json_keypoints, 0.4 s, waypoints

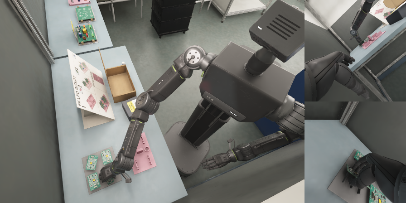R 645 -231 882, 0 0 -100, 88 -47 0, 24, tips 13 24 103, 18 60 105, 4 60 105, -10 64 102, -24 71 92. L 241 130 904, 37 -28 -88, -75 47 -47, 81, tips 13 10 103, 18 -89 104, 3 -90 105, -11 -90 102, -24 -88 86. Base. Camera 611 -51 1839, -43 -28 -86, -64 77 7
{"right": {"points": [645.5, -230.9, 1001.7, 625.9, -221.2, 881.7, 664.4, -241.8, 881.7], "thumb": [12.6, 23.9, 103.3], "index": [17.9, 60.2, 104.8], "middle": [3.7, 60.4, 104.9], "ring": [-10.5, 64.2, 101.8], "little": [-23.6, 70.7, 92.1]}, "left": {"points": [196.4, 163.8, 1009.6, 203.7, 153.9, 880.1, 279.0, 106.4, 927.0], "thumb": [12.7, 10.3, 103.3], "index": [17.7, -89.1, 104.2], "middle": [3.3, -89.6, 105.2], "ring": [-10.5, -90.1, 102.1], "little": [-23.6, -87.9, 85.7]}, "base": [0.0, 0.0, 0.000]}

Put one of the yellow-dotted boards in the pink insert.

{"right": {"points": [652.1, -233.8, 1003.0, 634.7, -225.4, 883.0, 668.8, -243.6, 883.0], "thumb": [12.4, 22.8, 104.6], "index": [17.9, 55.4, 105.2], "middle": [2.7, 59.8, 105.4], "ring": [-10.5, 55.1, 102.1], "little": [-23.4, 57.0, 91.7]}, "left": {"points": [196.4, 163.6, 1009.7, 203.7, 153.8, 880.2, 278.9, 106.2, 927.1]}, "base": [-0.1, -0.1, 0.000]}
